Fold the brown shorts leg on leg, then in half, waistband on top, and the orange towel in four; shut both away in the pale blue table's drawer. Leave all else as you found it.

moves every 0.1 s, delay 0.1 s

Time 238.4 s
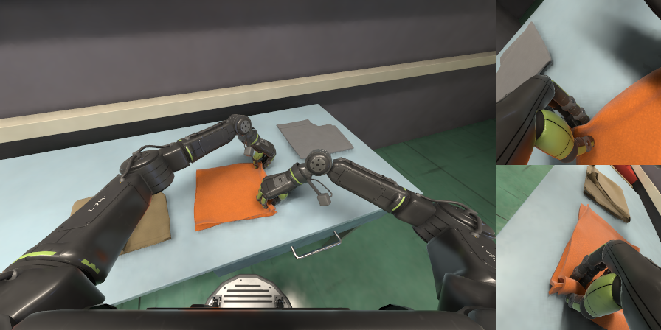C549 R517627319490599499402490485011t514531625i521557626m504557626r487551622l472552609e605585284 L515626364495600499401495485013t515479624i521452625m504451625r487453622l472451609e439573311 E500549

Lt501484497i499506497m500504499
Lt501485497i500507497
Rt503522493i499488496m500493498 Lt502477494i499511495m501505498
R501503499t505534485i499481492m501490496 Lt503465487i498518491m501508495
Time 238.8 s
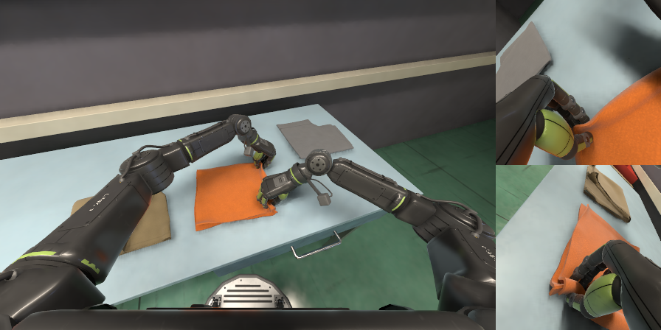C549 R517627319490599499402490485010t514532625i521557626m504557625r487550622l472552609e605585284 L514626364495600499401495485007t515475624i522452625m504453625r487453622l472451609e439573311 E500549

Rt506542478i499476489m501487494l500499500 L500502499t505457481i496522488m501510494
R501503499t506541478m501487494r500498499 Lt505458481i496523488m501510494
R501502499i498478489 Lt505458481m502510495
Ri499477489m501487494l500499500 L499501499t505458480
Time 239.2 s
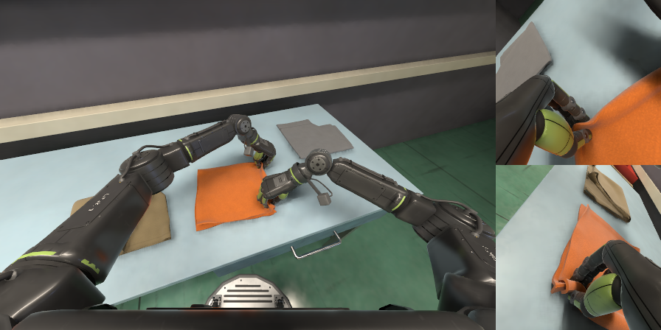C549 R517627319490600499402490485005t513535624i520554625m504555625r487550622l472551609e605585284 L515626364495600499401495485004t516472624i521452625m505454624r487453622l472451609e439573311 E500549

Rt507540478r500498500 Lt505457480
Lm502511494
Lt505457479
Rm500487494l501499500
Rr501498499
